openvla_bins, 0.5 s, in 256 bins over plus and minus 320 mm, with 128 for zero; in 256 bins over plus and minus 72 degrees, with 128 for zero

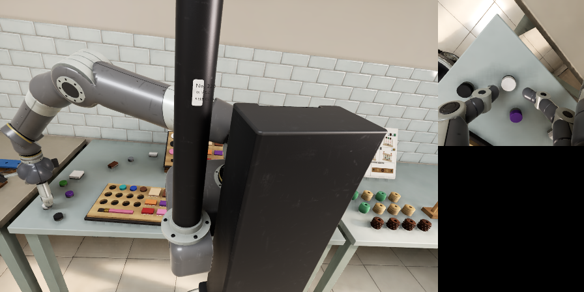R -651 192 835, -14 85 51, -69 -45 56, 38, tips 0 -32 176, 30 119 162, 0 30 178, -30 125 157. Base. Camera 689, 11 -87 -48

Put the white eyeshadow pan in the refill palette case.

127 132 128 128 128 128 64 128 128 128 128 128 128 128 128 128 128 128 128 128 128 128
